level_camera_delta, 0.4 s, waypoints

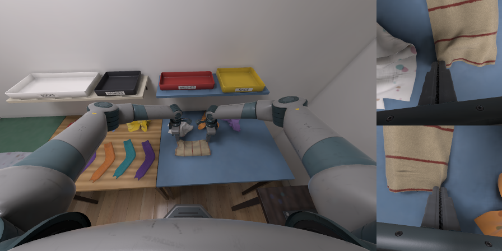R 140 774 477, 0 100 -7, -1 7 100, 2. L -77 772 481, 0 100 -7, -1 -7 -100, 2. Base. Head 0 52. Camera 807, 0 79 62, 100 0 0

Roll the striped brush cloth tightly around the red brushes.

R500515496504500500503 L500515495504500500503 B500500500 E500500
